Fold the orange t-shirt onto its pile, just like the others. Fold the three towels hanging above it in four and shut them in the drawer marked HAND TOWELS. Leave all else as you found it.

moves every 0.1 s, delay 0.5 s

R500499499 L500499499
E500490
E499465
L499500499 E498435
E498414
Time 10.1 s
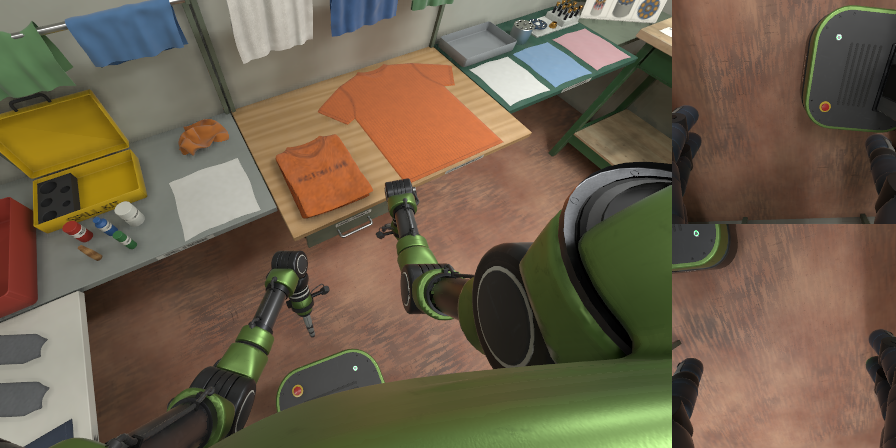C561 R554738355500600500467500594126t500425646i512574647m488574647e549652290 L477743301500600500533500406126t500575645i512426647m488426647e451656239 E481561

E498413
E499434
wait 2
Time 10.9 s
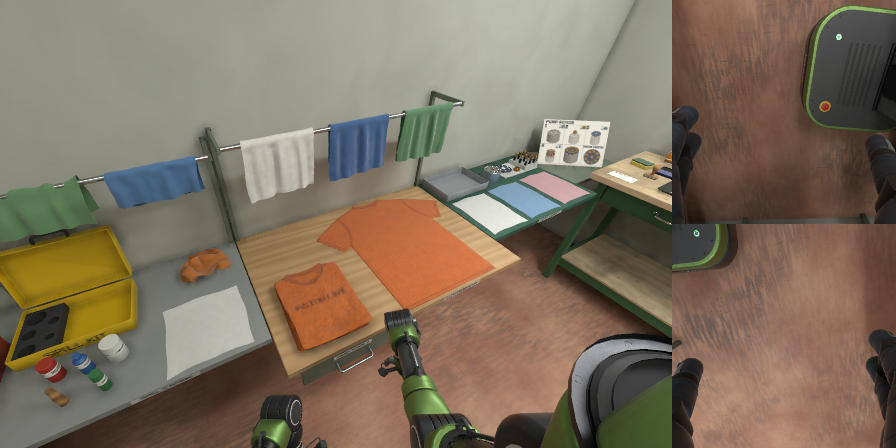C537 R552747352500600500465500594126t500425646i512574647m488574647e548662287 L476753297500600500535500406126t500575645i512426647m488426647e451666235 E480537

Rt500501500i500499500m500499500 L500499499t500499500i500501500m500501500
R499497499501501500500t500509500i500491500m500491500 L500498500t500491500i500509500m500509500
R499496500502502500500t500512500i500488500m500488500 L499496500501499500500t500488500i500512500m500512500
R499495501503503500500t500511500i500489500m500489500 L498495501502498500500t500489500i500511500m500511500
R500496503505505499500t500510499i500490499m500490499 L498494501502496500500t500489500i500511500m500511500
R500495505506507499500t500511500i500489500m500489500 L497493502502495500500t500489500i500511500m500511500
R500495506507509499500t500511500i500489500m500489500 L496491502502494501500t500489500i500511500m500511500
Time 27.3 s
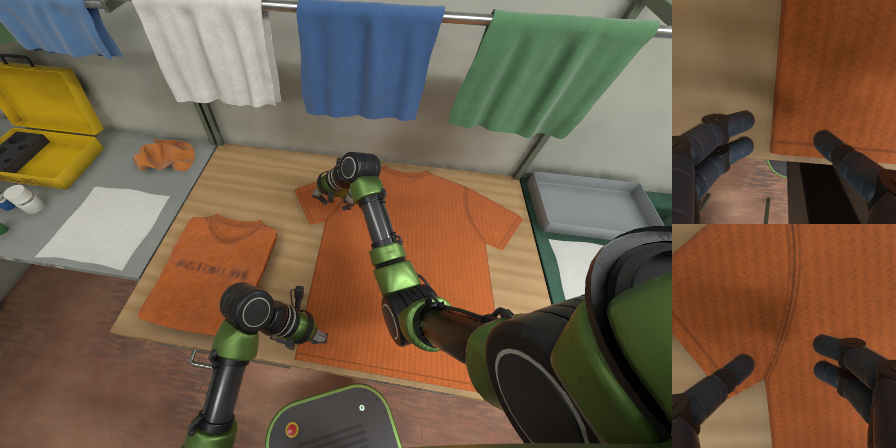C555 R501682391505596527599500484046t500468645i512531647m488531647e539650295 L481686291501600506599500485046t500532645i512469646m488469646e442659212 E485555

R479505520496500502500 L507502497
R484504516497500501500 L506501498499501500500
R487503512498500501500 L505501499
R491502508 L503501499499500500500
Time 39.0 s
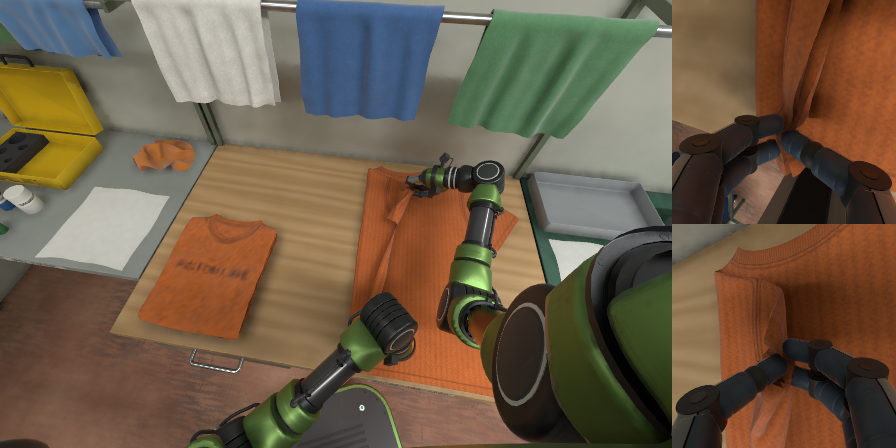C555 R563680402465583543589544486000t500495641i512507644m488506644e568649295 L519688284462592506591539486000t500506642i512491645m488491646e459659234 E485555

R503506498 L501502499
hold
hold
R500499499500500500500
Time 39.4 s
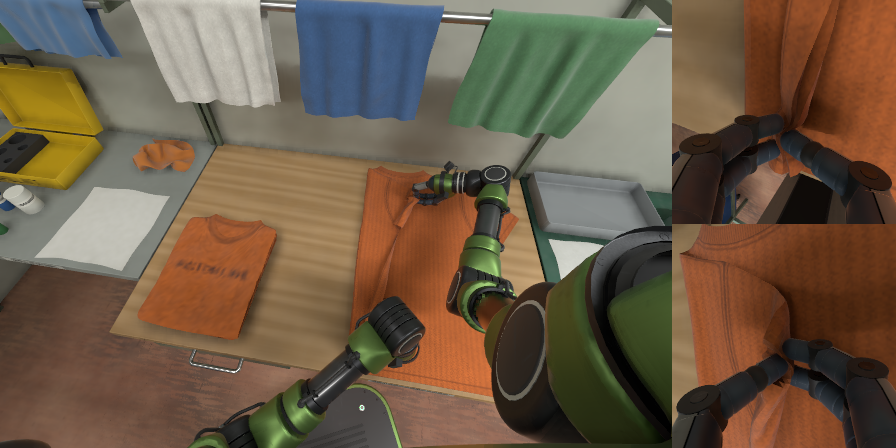C555 R568689401458585532587548486000t500495642i512507644m488506644e572644301 L521691284459591506590542486000t500506642i512491645m488491646e460658235 E485555

hold
L499500499
hold
hold
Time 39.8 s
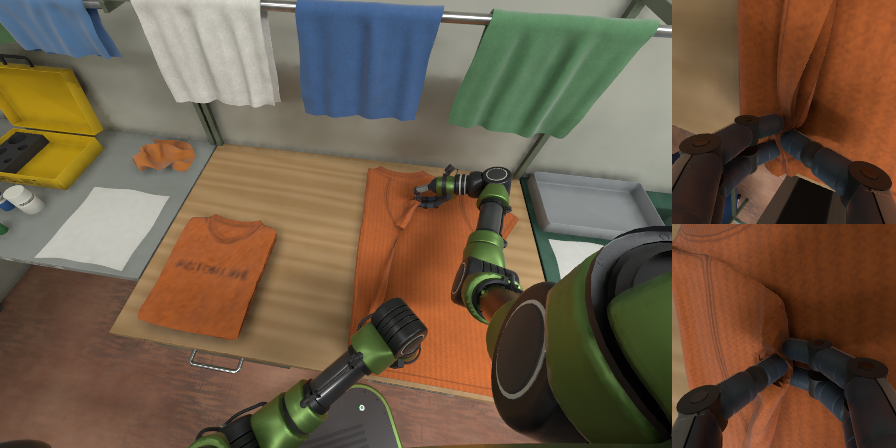C555 R569692400456585528586549486000t500495642i512507644m488506644e574642304 L521692284458591506589542486000t500506642i512491645m488491646e461658235 E485555

hold
hold
L499500499
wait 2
Rt500514493i500488495m500489496 Lt500485492i500514493m500515493
Rt500504498i500496498m500497499 Lt500495498i500506497m500506497
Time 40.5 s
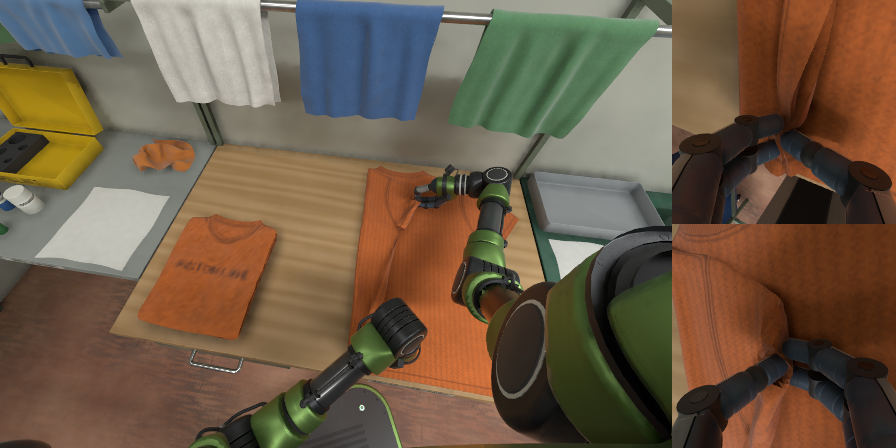C555 R569692401456585528586549486000t500495642i512507644m488506644e574642304 L521692284458591506589542486000t500506642i512491645m488491646e461658235 E485555

R499498499500500499500t500491502i500507501m500508502 L499499499t500508502i500495500m500495500
Rt500489503i500509502m500510502 L499498499500500499500t500511503i500493501m500493501
R500497499500500498500t500481503i500516502m500517502 L500498499500500497500t500519503i500485501m500486501
R500496498499500497500t500491503i500508502m500508502 L500497498500500496500t500512503i500492501m500493501
R501495498499499495500t500488501i500511501m500511501 L501496498500500495500t500512501i500489500m500489500
R502494498499499494500t500496500i500504500m500504500 L502495498500500495500t500503500i500496500m500496500
R503494498499500493500t500490500i500510500m500510500 L503495499499500494500t500508500i500490500m500490500
R503494498499500492500 L504495499499501493500
R504494498499500491500 L505494498499500492500
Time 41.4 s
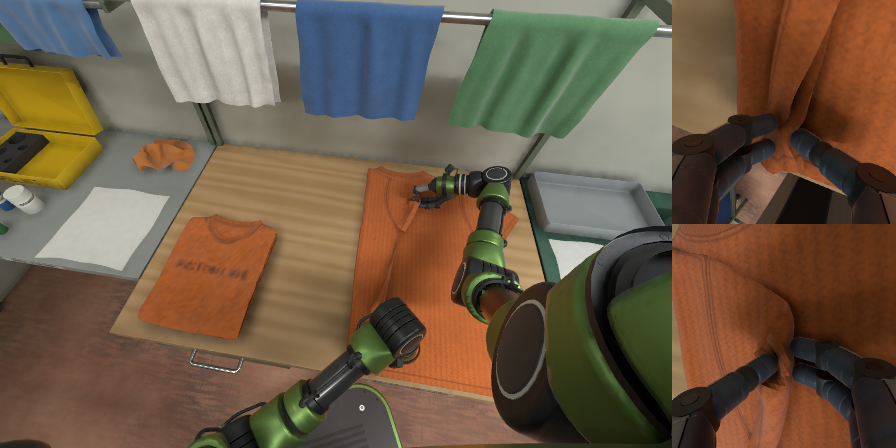C555 R569692401457586528586548486015t500484644i512516646m488516646e574642304 L521692284459591506590541486015t500517645i512484646m488484646e460658235 E485555

R506493498500500490500 L506493498499500492500m500497500
R509491498500501488500 L509493497499500491500
R512491497501501487500 L510493497498500490500
R513490496502501487500 L510491497498500489500
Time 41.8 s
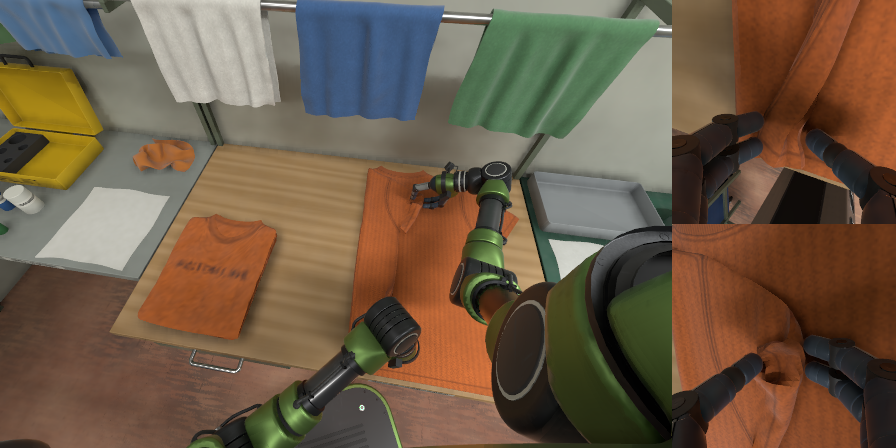C555 R571690400462589527590542486034t500473645i512525647m488525647e573642303 L522691283465594506592535486034t500527646i512475646m488475647e459659234 E485555

R514489494502501487500 L508490498498500489500
R513487490503501487500 L506488499500500490500
R513485484504501488500 L504485500501500490500
R511484477504501489500 L502484501503500491500
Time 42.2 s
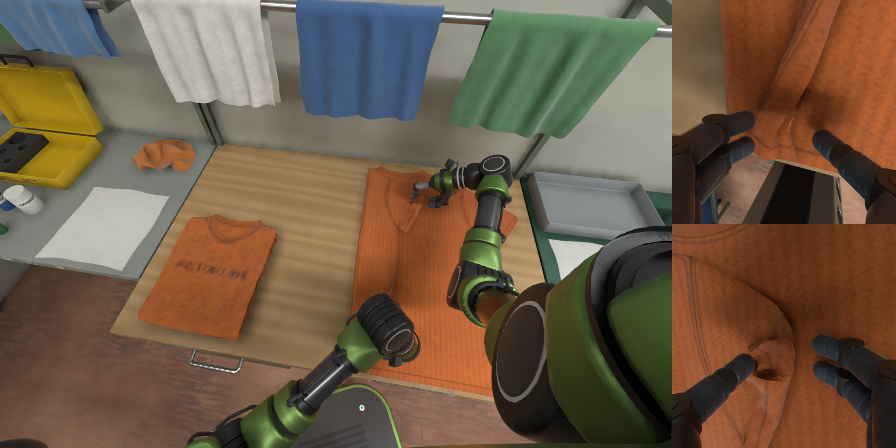C555 R572689400471592526593533486045t500468646i512531647m488530647e572644302 L524689283473596505595527485045t500531646i512469646m488469647e458659233 E485555

R510483473505500490500 L501484503504500492500
R509485473504500491500 L501486503504501494500
R507487476504500493500 L501487503503501495500
R505490483 L500490502503500496500
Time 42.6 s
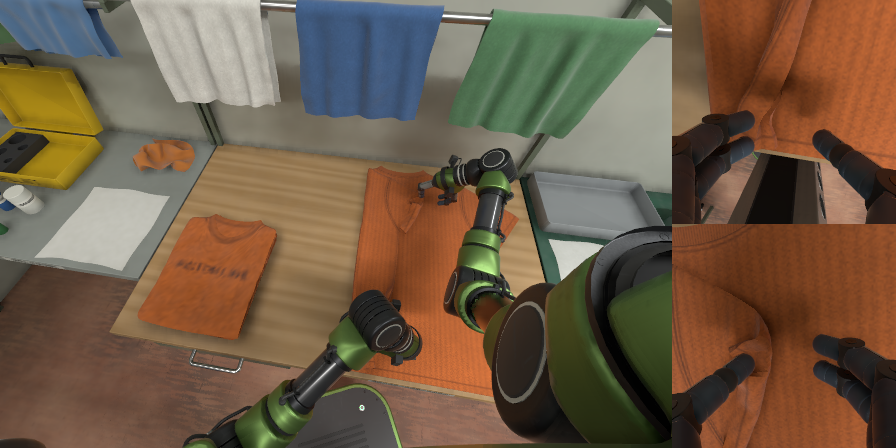C555 R578685399487595529597518485046t500468646i512531647m488531647e570646300 L528686283486599503598514484045t500532646i512469646m488469647e456659233 E485555

R502494488502500497500 L500494501
R501496494 L499497500501500499500
hold
hold
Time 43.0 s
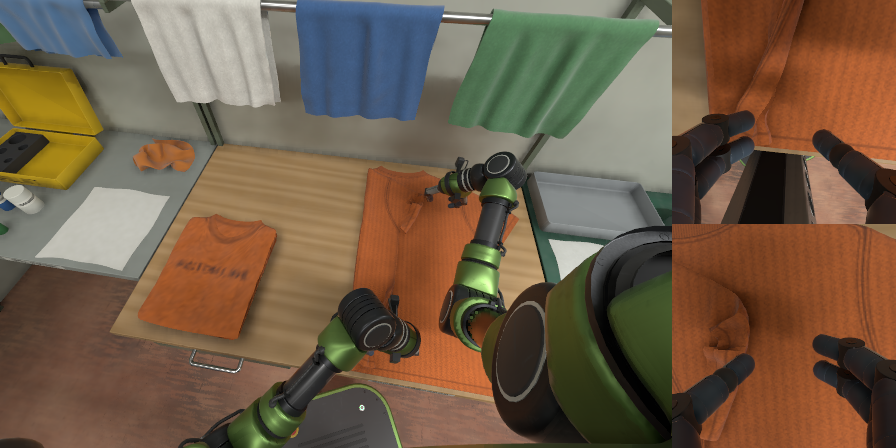C555 R583680390501594535599504485046t500468646i512531647m488531647e568651291 L529680284497600507599504484045t500532646i512469646m488469647e454660232 E485555

hold
R499498497 L499499501
R498497495 L497498504501499499500
R496497493 L494498510501497499500
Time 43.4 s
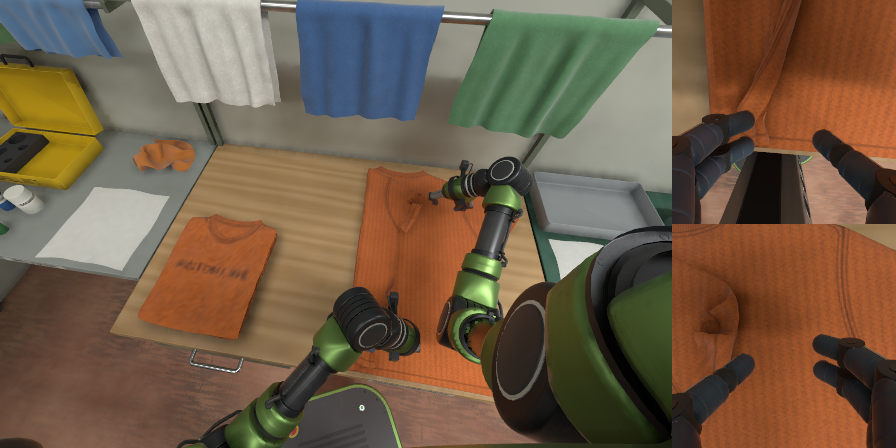C555 R584677386505593537599500485046t500468646i512531647m488531647e566653287 L530677285501600509599501484045t500532646i512469646m488469647e454660231 E485555

R493499493499500500500 L491499517502495499500
R489501491 L487500525502494500500
R485502490498500501500 L483500532502493500500
R479503487498499501500 L478500538502492500500
R474502486498498501500 L474501542503490500500
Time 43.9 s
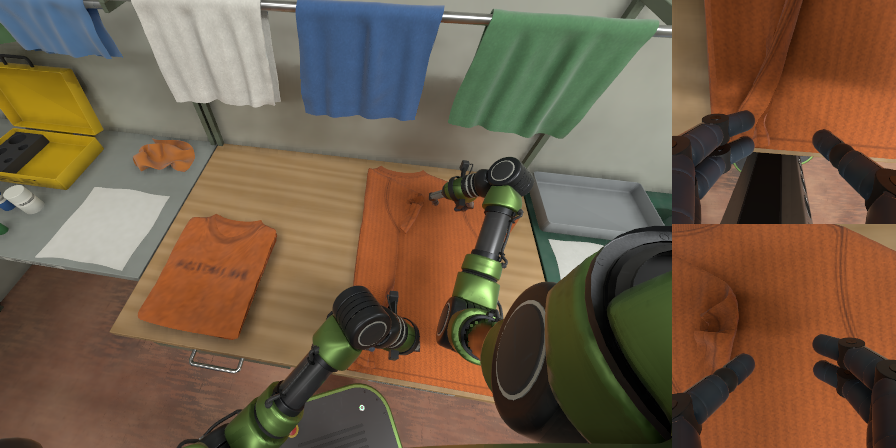C555 R584677385506593537599500485046t500468646i512531647m488531647e566653286 L529677285501600509599500484045t500532646i512469646m488469647e454660231 E485555

R468503484498497500500 L471501543503490500500
R464503483497496500500 L468500543503489500500
R461503482497495501500 L465499542503489500500
R459502481497495501500 L463500541504489500500
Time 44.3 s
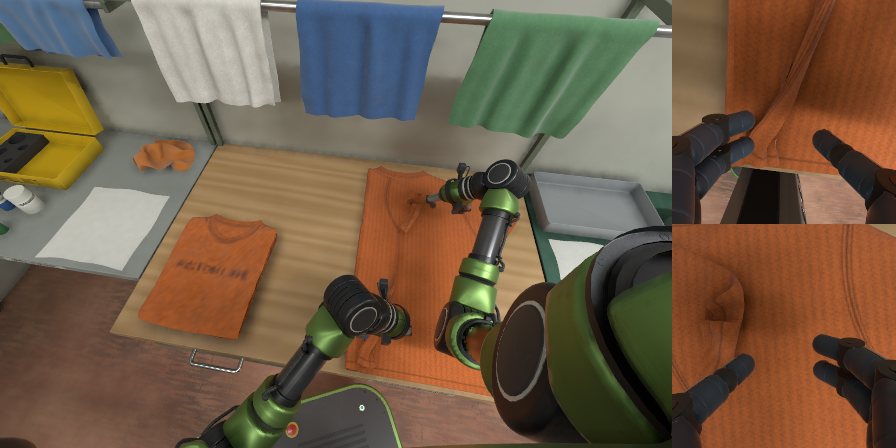C555 R582677383506593537599500485046t500468646i512531647m488531647e565654284 L526677292501599511599500490045t500532646i512469646m488469647e454660233 E485555

R457502480497494501500 L461500540504490500500
R456501479497493501500 L459499539504490501500
R456501477497493501500 L457499537503489501500
R455501476498492500500 L455499535503489501500
